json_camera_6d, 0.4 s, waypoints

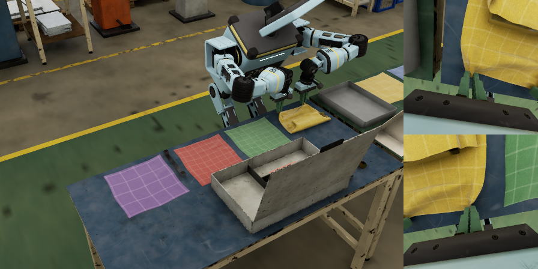R 407 -131 2216, 0 79 62, -86 32 -41, 2. L 548 -179 2278, 1 79 61, -86 31 -39, 8. Base. Camera 1272, -1 -80 -61
{"right": {"position": [0.407, -0.131, 2.216], "rotation": [0.517, 0.527, -0.675, -0.856, 0.321, -0.405], "gripper": 0.002}, "left": {"position": [0.548, -0.179, 2.278], "rotation": [0.504, 0.527, -0.684, -0.864, 0.314, -0.395], "gripper": 0.008}, "base": [0.000, 0.000, 0.000]}

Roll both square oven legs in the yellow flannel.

{"right": {"position": [0.403, -0.128, 2.228], "rotation": [0.514, 0.528, -0.676, -0.858, 0.320, -0.402], "gripper": 0.000}, "left": {"position": [0.544, -0.176, 2.291], "rotation": [0.504, 0.524, -0.686, -0.863, 0.313, -0.395], "gripper": 0.007}, "base": [0.000, 0.000, 0.000]}
